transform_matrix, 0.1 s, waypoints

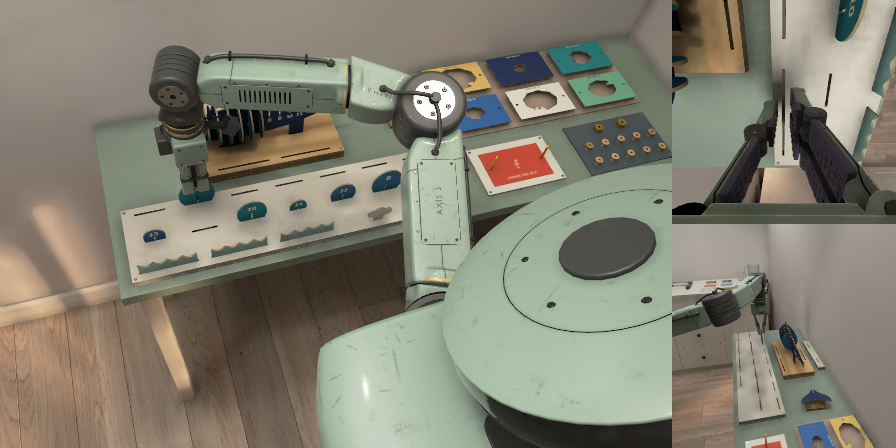R 701 226 73, 0 0 -100, -100 1 0, 12. Base. Camera 48 266 971, 47 -24 -85, -31 -94 9
matrix: -0.007 -1.000 0.000 0.701 -1.000 0.007 0.001 0.226 -0.001 0.000 -1.000 0.073; gripper: 0.012
base: 0.000 0.000 0.000

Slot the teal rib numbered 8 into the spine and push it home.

matrix: 0.003 -1.000 -0.001 0.701 -1.000 -0.003 0.003 0.226 -0.003 0.001 -1.000 0.073; gripper: 0.000
